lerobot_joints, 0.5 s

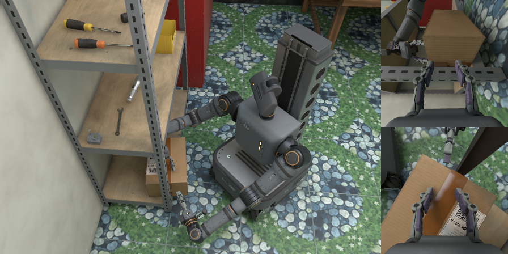R joints 15 38 106 72 -106 120, 468 -248 269, 6 49 -87, 99 -13 -1, 55. L joints 36 -11 33 78 -95 -17, 493 -116 196, -27 -96 -2, -4 3 -100, 51. Torso joints 31. Camera 941 590 1812, -38 -50 -78, -78 63 -2
{"right_j1.pos": 15.4, "right_j2.pos": 37.9, "right_j3.pos": 106.4, "right_j4.pos": 71.6, "right_j5.pos": -105.8, "right_j6.pos": 120.2, "right_grip.pos": 51, "left_j1.pos": 36.2, "left_j2.pos": -11.2, "left_j3.pos": 33.4, "left_j4.pos": 77.5, "left_j5.pos": -95.3, "left_j6.pos": -17.3, "left_grip.pos": 48, "t1.pos": 31.3}

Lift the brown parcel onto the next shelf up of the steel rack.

{"right_j1.pos": 16.1, "right_j2.pos": 50.1, "right_j3.pos": 99.0, "right_j4.pos": 90.7, "right_j5.pos": -101.8, "right_j6.pos": 123.6, "right_grip.pos": 53, "left_j1.pos": 40.5, "left_j2.pos": -13.1, "left_j3.pos": 22.8, "left_j4.pos": 77.3, "left_j5.pos": -92.0, "left_j6.pos": -24.0, "left_grip.pos": 48, "t1.pos": 31.4}
